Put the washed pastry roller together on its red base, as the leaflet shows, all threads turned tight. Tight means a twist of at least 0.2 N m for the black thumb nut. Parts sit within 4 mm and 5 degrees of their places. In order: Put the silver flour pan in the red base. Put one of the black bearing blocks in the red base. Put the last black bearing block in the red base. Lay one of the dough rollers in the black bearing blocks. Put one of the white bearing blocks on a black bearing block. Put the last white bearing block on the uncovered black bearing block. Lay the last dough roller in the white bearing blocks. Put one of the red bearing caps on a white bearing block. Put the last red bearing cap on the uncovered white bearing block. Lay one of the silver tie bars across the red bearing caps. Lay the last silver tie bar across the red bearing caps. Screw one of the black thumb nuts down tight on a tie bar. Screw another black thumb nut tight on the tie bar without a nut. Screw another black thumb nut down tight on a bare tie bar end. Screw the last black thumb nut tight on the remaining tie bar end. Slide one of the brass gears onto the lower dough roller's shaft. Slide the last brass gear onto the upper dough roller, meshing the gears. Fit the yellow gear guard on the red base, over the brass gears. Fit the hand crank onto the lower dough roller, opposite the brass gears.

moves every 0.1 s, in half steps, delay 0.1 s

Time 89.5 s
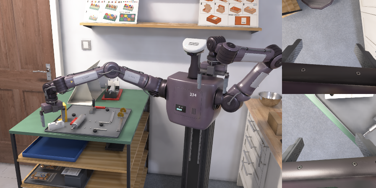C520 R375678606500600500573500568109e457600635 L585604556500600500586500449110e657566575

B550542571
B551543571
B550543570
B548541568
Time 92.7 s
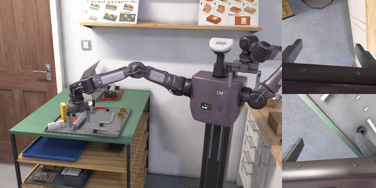C520 R411677614500600500572500570109e492601638 L622604570500600500587500451110e695566589

B512472491
B516461486
B518453483
B519451482
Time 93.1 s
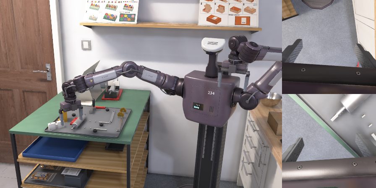C520 R395677622500600500574500567109e480601642 L605605570500600500586500449110e681566588

B518453483
B516458485
B513467488
B509479492
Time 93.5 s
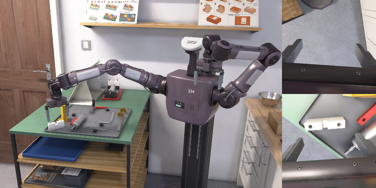C520 R372678636500600500577500563109e458600653 L579604575500600500583500444110e656566588

B504492497
hold
hold
hold
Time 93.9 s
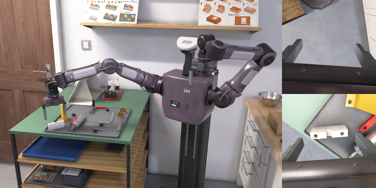C520 R369677639500600500578500563109e452600656 L576605575500600500583500444110e650567588

hold
hold
hold
hold
